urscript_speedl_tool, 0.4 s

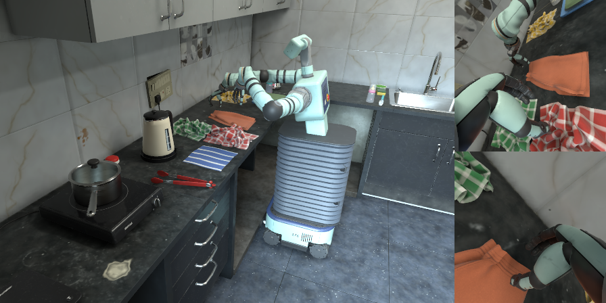R -59 701 2063, 4 100 -2, -92 4 39, 47, tips 12 10 105, 18 69 106, 3 69 105. L 77 575 1757, 1 100 0, 40 0 -92, 43, tips 12 -11 105, 18 -67 106, 3 -67 105. Base. Camera 1597, 1 45 89, 100 -2 0

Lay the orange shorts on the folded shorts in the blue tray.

speedl(in_tool([0.008, 0.012, 0.059, 0.08, 0.01, 0.04]), a=5) # right
rq_move(116) # right
set_thumb([0.000, -0.003, 0.000]) # right
set_index([0.000, -0.002, 0.000]) # right
set_middle([0.000, 0.000, 0.000]) # right
speedl(in_tool([0.000, 0.000, 0.000, 0.00, 0.00, 0.00]), a=5) # left
rq_move(117) # left
set_thumb([0.000, 0.000, 0.000]) # left
set_index([0.000, 0.000, 0.000]) # left
set_middle([0.000, 0.000, 0.000]) # left
set_base([0.000, 0.000, 0.000])
